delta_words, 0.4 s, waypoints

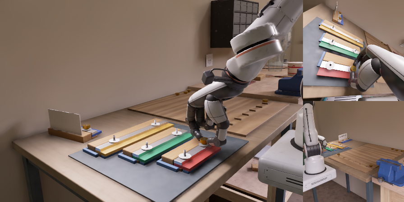R 136 282 647, 0 100 0, -45 0 89, 12, tips 23 42 155, 25 88 157, 9 63 99, -14 59 88, -30 57 79. Camera 317, -1 24 97, 100 4 0

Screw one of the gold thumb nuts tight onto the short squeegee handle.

R right 0 tipaway 0 close 5t485504499i515495500m500500500r500500499l500500500
